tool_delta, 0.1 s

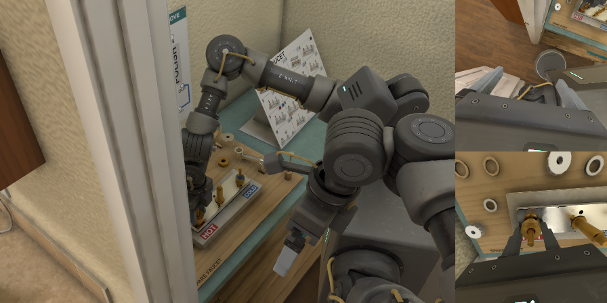R -93 1042 818, 0 100 0, 50 0 87, 39. L 109 575 400, -21 98 2, 55 10 83, 110. Base. Camera 1129, 0 69 72, 100 0 0

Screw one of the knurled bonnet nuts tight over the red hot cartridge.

R500500500500500534494 L500500500 B500500500
